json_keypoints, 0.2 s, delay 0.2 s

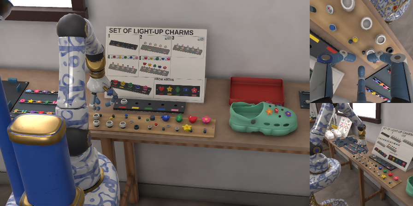R 475 31 46, 0 1 -100, -24 97 1, 30, tips 0 -23 132, 20 12 133, -20 12 132. Base. Camera -1129 -495 1236, 80 15 -58, 16 -99 -4
{"arm": {"points": [475.6, 30.7, 166.3, 481.3, 7.0, 46.2, 469.4, 55.8, 46.5], "thumb": [0.0, -23.2, 132.3], "index": [20.2, 11.7, 132.7], "middle": [-19.7, 11.5, 132.3]}, "base": [0.0, 0.0, 0.000]}

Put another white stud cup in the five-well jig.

{"arm": {"points": [455.6, 47.6, 163.9, 458.4, 23.8, 43.7, 449.5, 72.7, 44.1], "thumb": [0.0, -22.8, 132.4], "index": [20.3, 11.8, 132.6], "middle": [-19.8, 11.6, 132.3]}, "base": [0.0, -0.1, 0.000]}
